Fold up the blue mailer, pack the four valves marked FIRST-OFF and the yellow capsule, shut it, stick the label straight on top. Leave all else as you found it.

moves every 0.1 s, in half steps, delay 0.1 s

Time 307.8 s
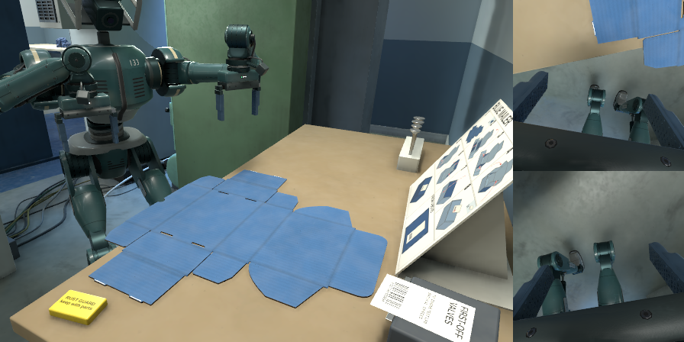C523 R394577470500600500421500439110e329554448 L486563503500600500421500439110e493540571

hold
R500496500 L500496500
R500486500e500486500 L500486500e500486500
R500470500e500470500 L500470500e500470500
R500456500e500458500 L500456500e500458500
R500448500e502452499 L500448500e499452498
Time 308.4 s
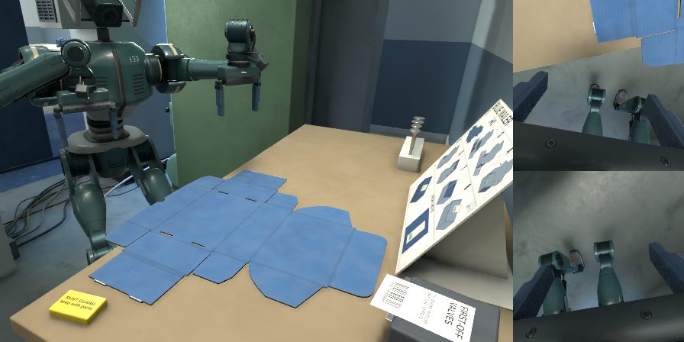C523 R394572470500600500421500439110e329551448 L487559503500600500421500439110e493537570

R500452500e502456499 L500452500e499456498
R500460500e502462499 L500460500e502462499
R500462500e500462500 L500462500e500462500
R500460500e500460500 L500460500e500460500
R500462500e500462500 L498462501e500462500
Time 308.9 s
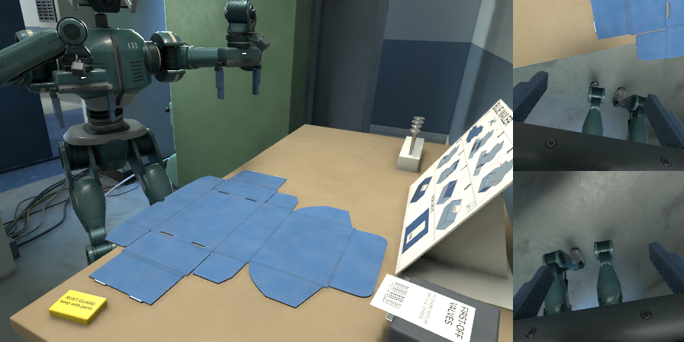C523 R394561470500600500421500439110e330540448 L487547503500600500421500439110e493526570

R500464500e500462500 L500462500e500462500
R500466500e500464500 L500466500e500464500
R500468500e500468500 L500470500e500468500
R500470500e500470500 L500470500e500470500
R500468500e500468500 L500468500e500468500
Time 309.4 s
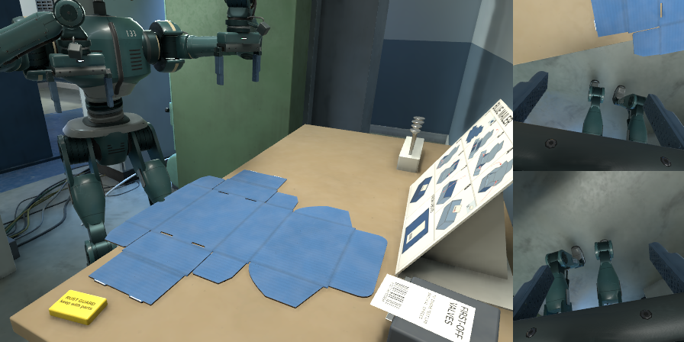C523 R394551470500600500421500439110e330530448 L486538503500600500421500439110e493516570

R500468500e500468500 L500466500e500466500
R500472500e498470501 L500472500e500470500
R500484500e497476502 L500484500e501476502
hold
L500500500
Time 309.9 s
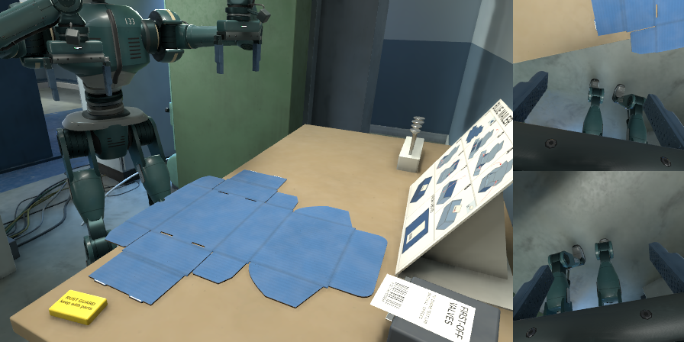C523 R394545470500600500421500439110e329522448 L486532503500600500421500439110e493508570

R500500500
hold
hold
B501499501
B505495504
B510491509
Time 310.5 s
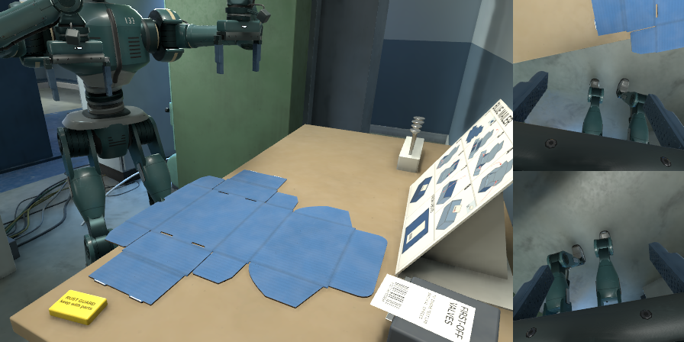C523 R394545470500600500421500439110e329522448 L486532503500600500421500439110e493508571

B515486514
B519481519
B523477523
B527474526
B531470529
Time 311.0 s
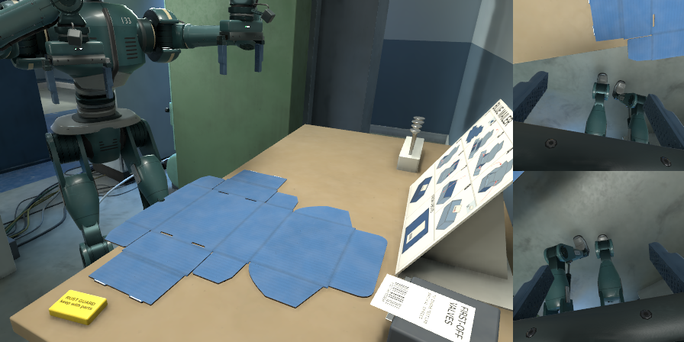C523 R399545460500600500425500434110e335522435 L489531498500600500424500435110e492508566

B534467532
B537465535
B539464536
B540463537
B540463538
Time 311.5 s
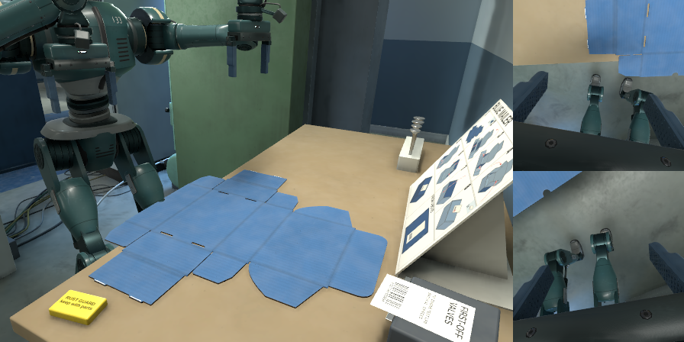C523 R410545440500600500433500426110e349522407 L495531488500600500432500426110e490508556

B540463538
B539464536
B537465535
B535467533
B533469531
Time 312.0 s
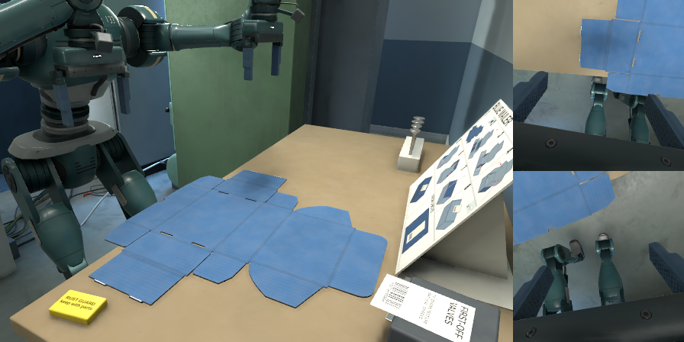C523 R426545418500600500444500417110e370522378 L503532478500600500443500418110e490508545

B530472528
B526475525
B521479521
B517483517
B512488512
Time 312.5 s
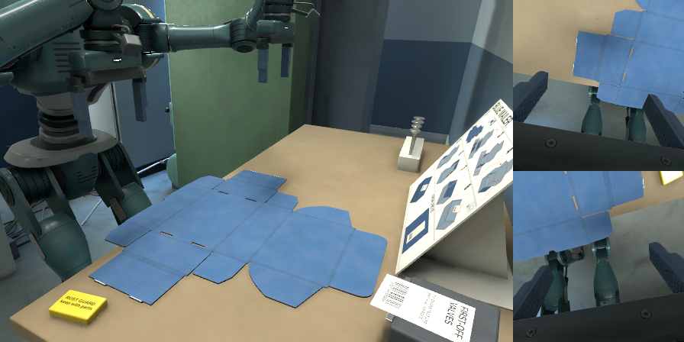C523 R439545404500600500452500412110e388522358 L510532471500600500451500413110e490508536

B508492507
hold
hold
hold
hold
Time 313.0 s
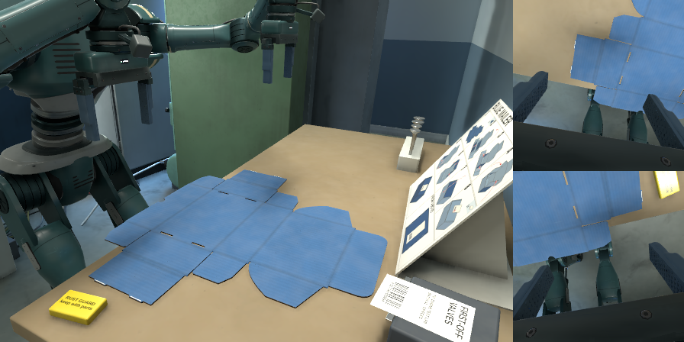C523 R442545401500600500454500411110e392522354 L512532469500600500454500411110e490508534

hold
R478512514529526501485e446486477 L503546482498500501485e500498504
R456518532559554504500e395490464 L505590466497500502500e499494506
R460504546572566507500e389508470 L504612457497500502500e501506497
R479484558575566510500e413528486 L506612456496498500500e503528486
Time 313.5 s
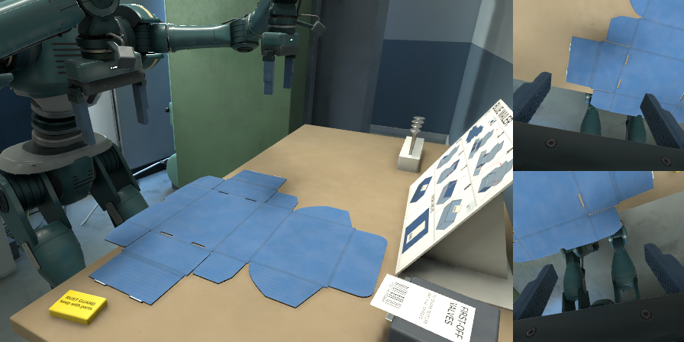C523 R438547404501598519439515422096e382521350 L513541466499600499453499412099e490508535

R502464560575566515500e433528495 L507616458496500500500e505546478
R515450554574564517500 L507614458496500500500e500552474
R528434541575564519500 L507614458496500500500e497562469
R541424531576562524500 L507614458494500501500e495562465
R553416514577562525500 L512616467
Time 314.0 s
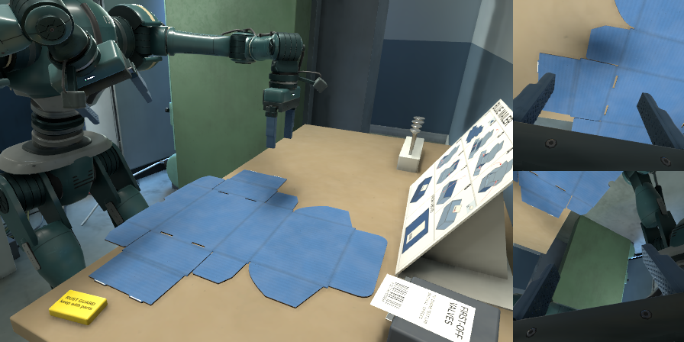C523 R438537418517568572407535489095e364526348 L514570455497600495454495411095e490519528

R561414500575558526500 L519608477496500500500
R568414481576556528500 L513568490
R573414466578556527500 L505526497
R579420449579554529500
R579428434580550530500
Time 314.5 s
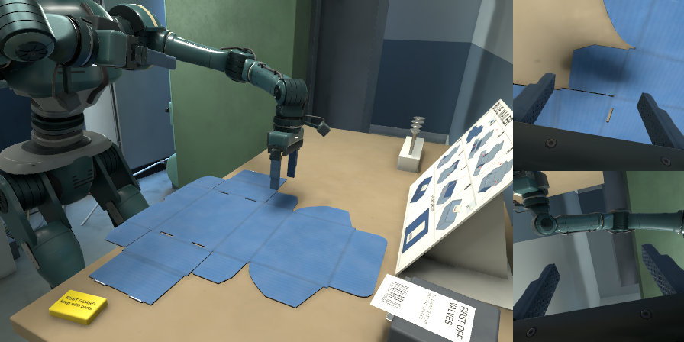C523 R455515416550520584415496552095e358528348 L517591449496600492454491412095e489529522

R583438418583548531500
R582450409583548531500
R579466399583546531500
R576478391582544529500
R572496389583542528500
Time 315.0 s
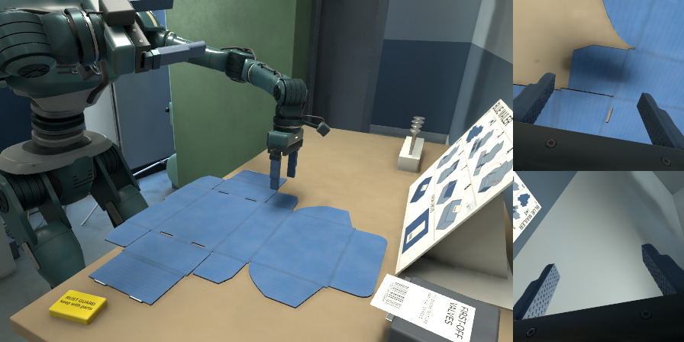C523 R476501395582485556451432555095e359529348 L516591449496600492454491412095e489529522

R570512388585542530500
R565532389586542532500
R558548393586540532500e528472496
R550568403586540532500e535482499
R547586412584540533500e542488502
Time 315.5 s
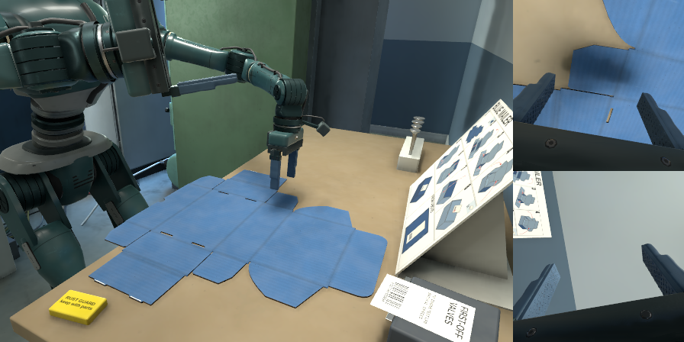C523 R493505366599486509486401499095e365522347 L516591449496600492454491412095e489529522

R540596428582540534500
R533610444583540535500
R523622462583542538500
R514628482579542540500
R503632505579542543500
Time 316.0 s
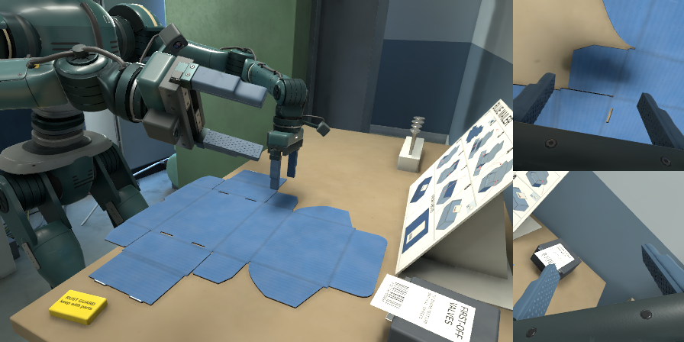C523 R503532348593525475501427431095e377521349 L516591449496600492454491412095e489529522

R493632526575542545500
R480628548573544549500e561510523
R471622567570544556500
R459610589566542560500
R446598606562542565500
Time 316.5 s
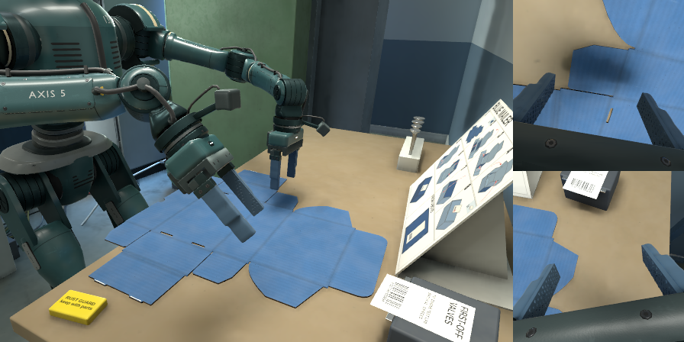C523 R500565356560577478485484402095e392525354 L516591449496600492454491412095e489529522

R431578620557540573500
R427560621550534573500
R453556579530520548500e540518534
R481560530e515518517
R496544500e500514504
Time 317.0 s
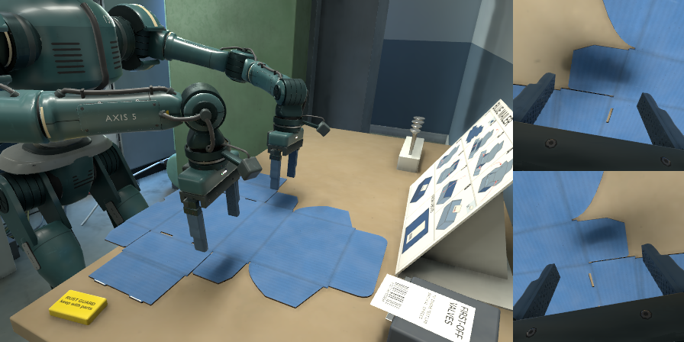C523 R484585384505600507455509411095e407530365 L517591449496600492454491412095e489529522

hold
R502500499500500500500
hold
hold
R501536497 L499536498
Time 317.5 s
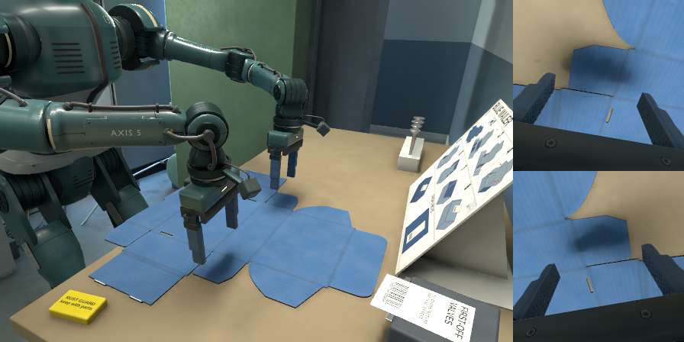C523 R484591384504600508454509411095e407532365 L516591449496600492454491412095e489529522

R501568497 L498568497
R499566498 L496566498
R499536498 L499538498
R500520500 L500522500
R500520500 L500520500
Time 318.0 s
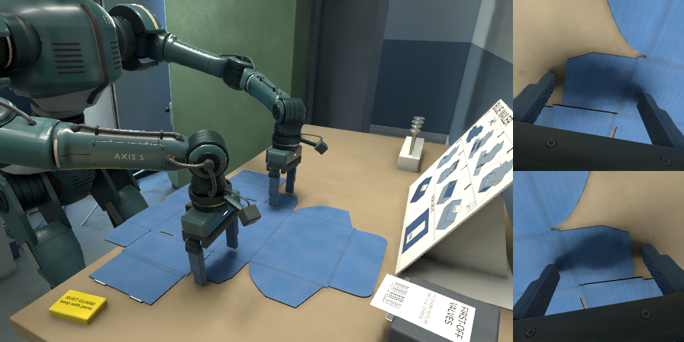C523 R484602383504600508454509411095e408537368 L516602449496600492454491411095e487535520

R500518500 L500518500
L500518500
R501518502
hold
R501516502
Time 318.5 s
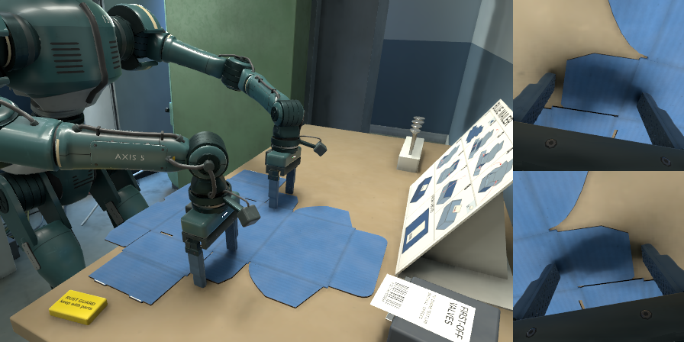C523 R484602383504600506454507411095e408537368 L516603449497600494454493411095e487535519

R502510503 L498510497
R504504507 L496502493
R506502513 L493502488
R509502518 L492502484
R510502520 L491502482e500496493
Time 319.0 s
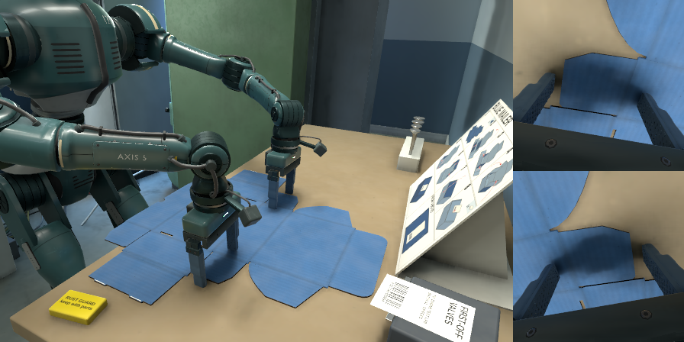C523 R484602384503600506454507411096e409537369 L516603448497600494454493411096e487535519

R508502516 L491502482
L493502488497500502500
R504500510 L494500490
R504492510 L493492488
R505482511 L493480488
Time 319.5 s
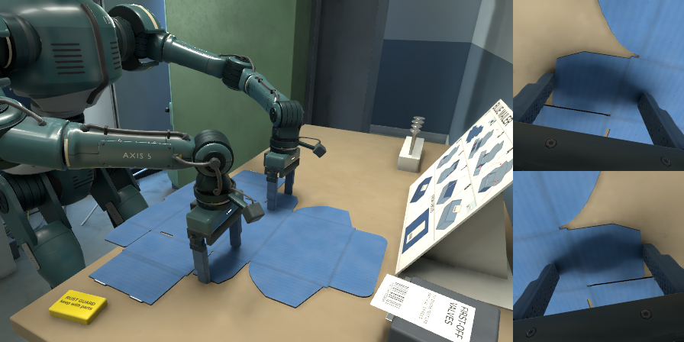C523 R485602386503600506454507411097e410538369 L515603446497600494455493411097e487534518

R507470515 L492470486
R508466516 L491466485
R510466520 L490468480
R511470521 L489470479
R510482520 L490482480
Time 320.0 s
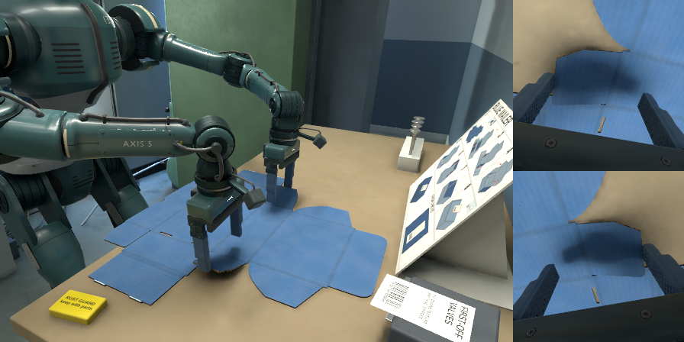C523 R486596387503600506454507411097e410535369 L514596445497600494455493411097e488532518

R506496513 L492496486
R500512500 L499512498
R494526490 L505526511
R489536483e485510491 L509536518
R490536480 L510536520
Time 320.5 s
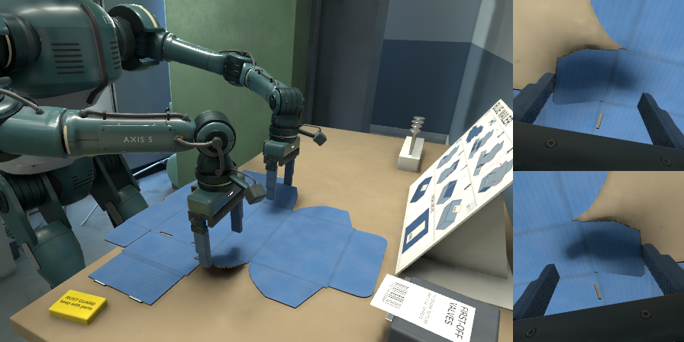C523 R486596387503600507454508411096e410535369 L514596445497600493454493411096e488532518

R492528484 L507528515
R498520497 L500520504
R504510510 L495510492
R509500518 L491500482
R510486520505500497500 L490488480495500503500
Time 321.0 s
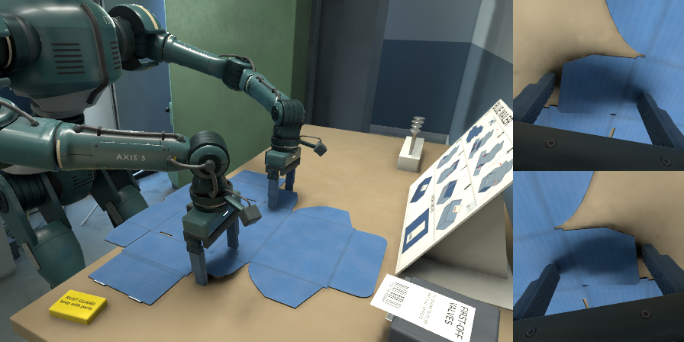C523 R484602385504600508454509411095e408537368 L515602448496600492455491411095e487535519

R507474512510500494495 L494476487489500505495
R508466514521500489500 L493464485479500511500
R509462515528500485487 L492462484472500515485e502496534
R508464516532498483500 L489466483467502516500e502500537
R509466518532498483487 L488468481467502516487
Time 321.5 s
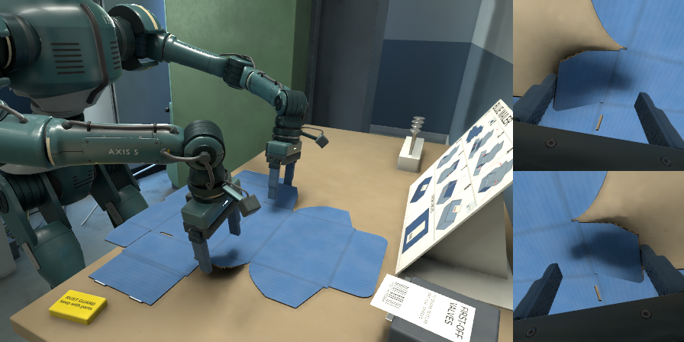C523 R486595387510598519455522414083e406537366 L514596445490598481456478413083e487534523

R508470514530500484500 L493470485469500515500
R509472515527500486488 L491474482473500514488
R510478520520500490500 L489480479480500510500
R513484525513500494488 L488486477487500506488
R513494529 L486492473493500504500
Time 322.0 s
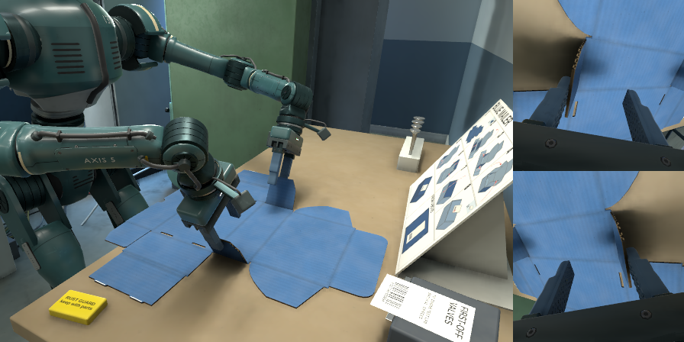C523 R488588391522588542460547422060e401539363 L512589440479588458460453421060e487536529

R515502531502500499500 L484500467
R517510534 L482510464
R520516537502500499500 L481516462
R520524537503500498500 L480524463496500500500
R517528532507500496500 L483528468492500503500
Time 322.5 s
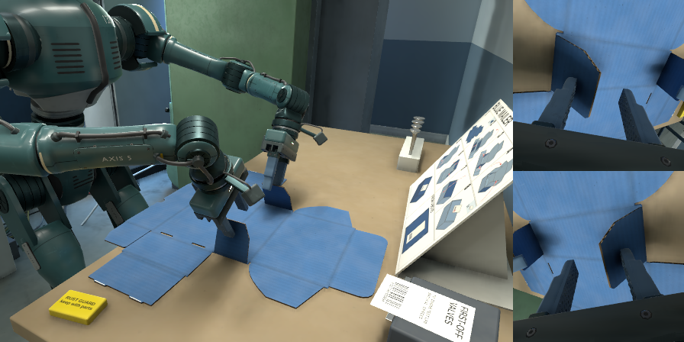C523 R492589400523587545461550423050e405541367 L508589432477587456461450423050e486538523

R512532523510500494500e503518512 L488532477489500505500
R508532516511500495500 L492532484490500506500
R505528508507502496500 L496530490493500504500
R503522505 L497522495
R501512502 L498514497
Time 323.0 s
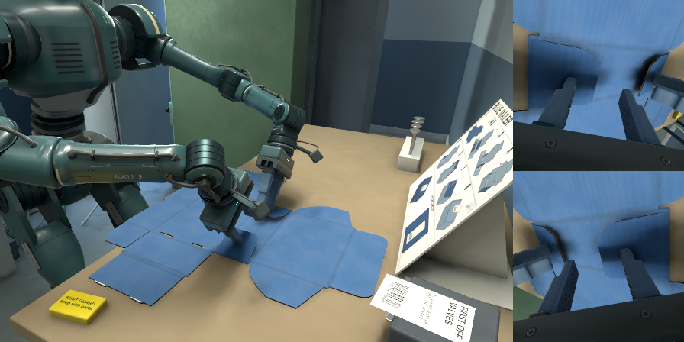C523 R495596406526582551463557427050e406545371 L505596426474582449463443427049e484543520

L499512498
R499490498496498505500 L500496500506500499500
R496472493491498508500 L501476506511500495500
R492458484482500509500 L509460518518500491500
R486458473472500512500 L515456528525500487500e517450501
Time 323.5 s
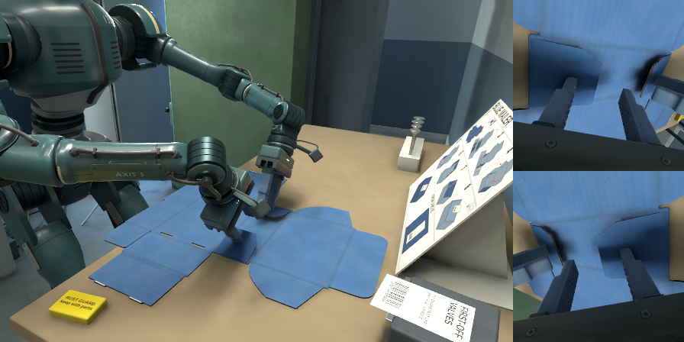C523 R495594405524584548462554425050e407544370 L505595427475585453462447425050e484542520

R482470467467500518500 L519468535533500482500
R477482460462500522500 L521480541539500480500
R476494454458500524500 L524494546543500478500
R469502458459500521500 L517500551539500480500
R447506491473500514500e487482482 L477504550528500488500
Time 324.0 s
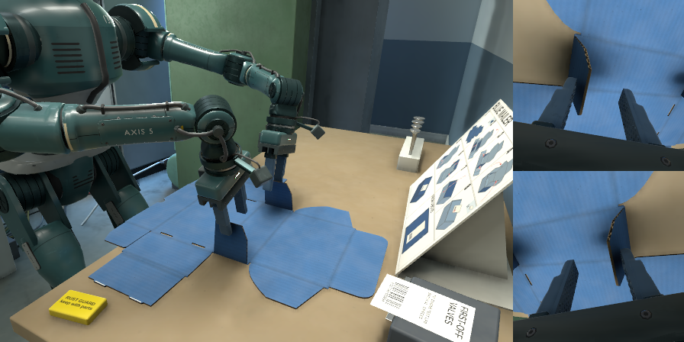C523 R490587396510598519455522413050e411534369 L510588436490598480455478413050e488530517

R419502525492500505540 L433502551511500495540
R401500538498500501540 L410504556502500499540e503502573
R398502537500500500540 L411504562498500501540e499500578
R395504532501500502536 L414506565499500503536
R395504525 L418506570
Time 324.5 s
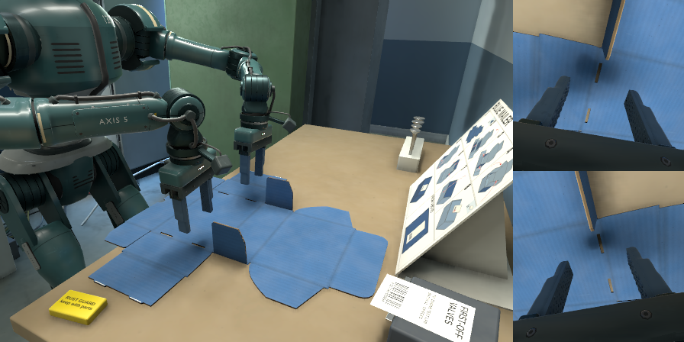C523 R470588399504600507454508411067e400532361 L495589451497600492454492411068e489529530

R394506523 L419506571
R394508523 L419508571
R399518527 L420520564
R410528530 L423530555e485508547
R444522520 L450522533
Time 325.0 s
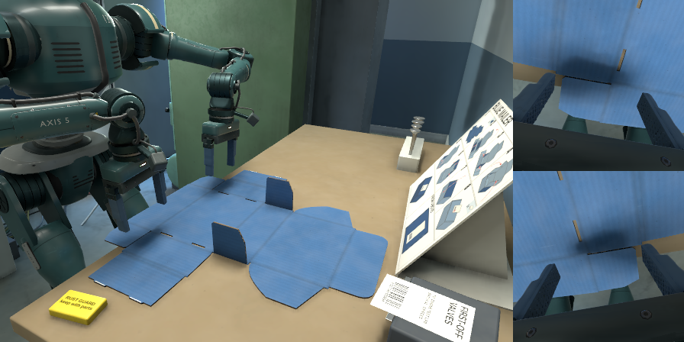C523 R443591405504600507454508411094e382534353 L474591469496600492455491411095e485531548

hold
R498502501
L500502500500500500500
L500500500
hold
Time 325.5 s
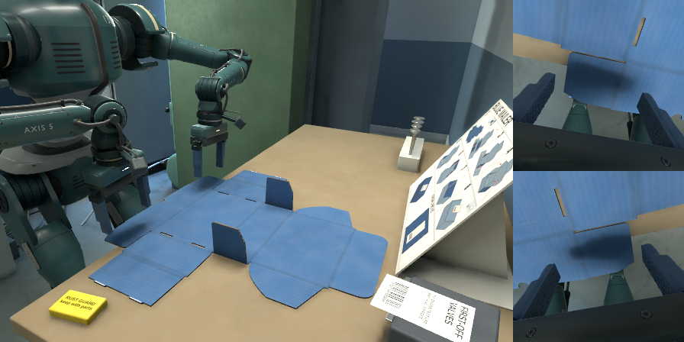C523 R436594408504600508454509411094e378536352 L468594473496600492455491411095e484531551

R502504499 L500504500
R501522497 L500522500
R501540497e497510502 L499540498
R502544499e499510503 L501544497
R500536500 L502536499
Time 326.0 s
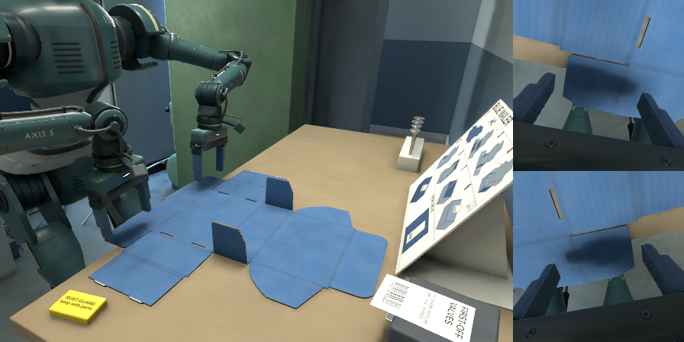C523 R436598408504600508454509412094e378537353 L468598473496600492455491411095e483533551

R500520500 L501520502
hold
hold
R502500503 L498506497
R504500507 L496506493
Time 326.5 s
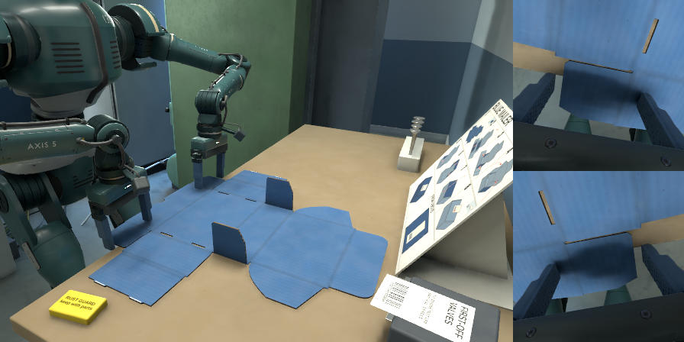C523 R436602408503600508454508411094e378538353 L468602473497600493455492411095e483535550

R507500512 L493504488
R508500514 L491504485
R508500514 L488504481
R507500512 L488504481
hold
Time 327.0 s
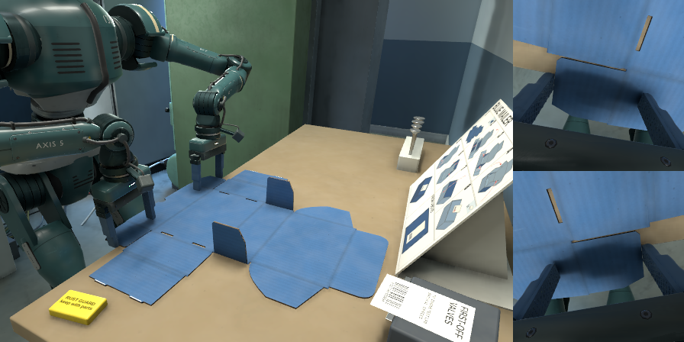C523 R437602410503600507454508411096e381539354 L467602472498600494455494411098e484536548

R504496510 L491500485
R505488511 L491492485
R506478513 L491482485
R508470516505498497507 L492470484493500504506
R510466520 L490466480
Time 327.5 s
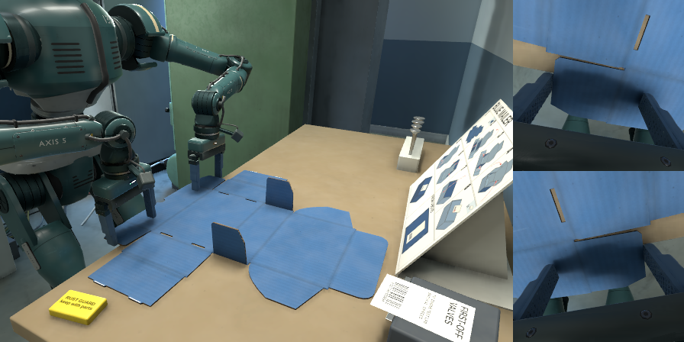C523 R437601410502600506454506412098e382539354 L467601471497600495455494411099e484536547

R509468522 L488466477
R509472522 L487470475
R508484521 L489482479
R506498513
R500514500 L498512497
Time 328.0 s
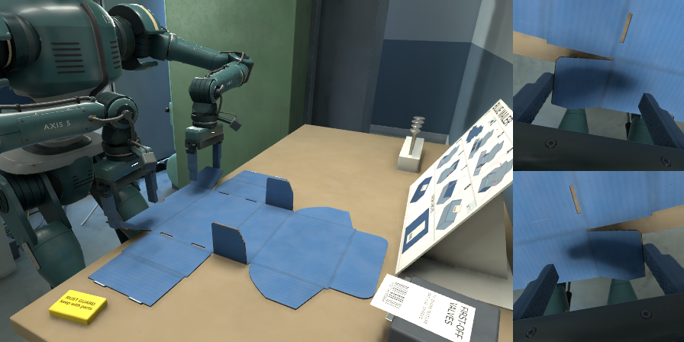C523 R438593412503600505454506411098e385537355 L466594469497600495455495411098e485533544

R494528490 L504526507
R489536483 L508536516
R489536483503500498500 L509536518
R494530487502500499514 L506530513498500501514
R500520496 L502520503
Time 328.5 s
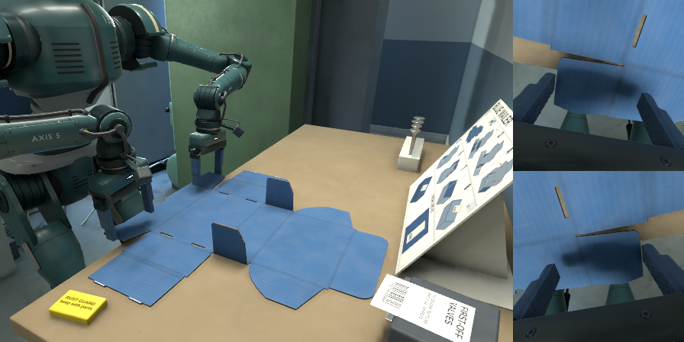C523 R436599409504600508455509411095e379538353 L467600472496600492455491411095e483535550

R505510508500500500496 L495508492500500500497
R509500518 L491500482
R509488518503500498500 L490490480494500501500
R506474510510500494493 L493476485487500506491e500488512
R507464515520500487500 L492464484476502510500e495482529
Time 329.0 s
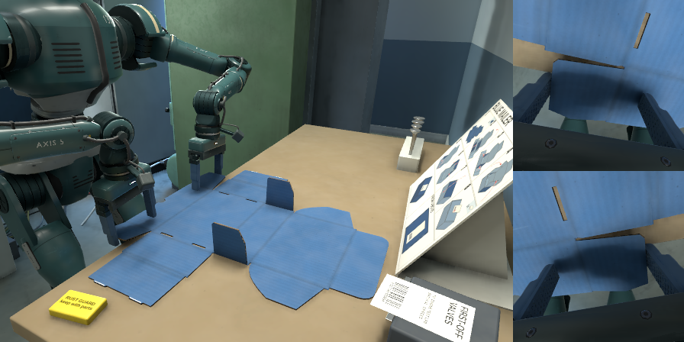C523 R437601410504600508454509411097e380539354 L466602471496600492455491411098e483536548

R509462518530498484487 L490462480469502515486
R508464516534498483500 L490464480466502517500
R507468515534500483488 L491466482467500518487
R507470515530500484500 L493468485470500516500
R508474516525500484488e468488494 L492474484472500512488
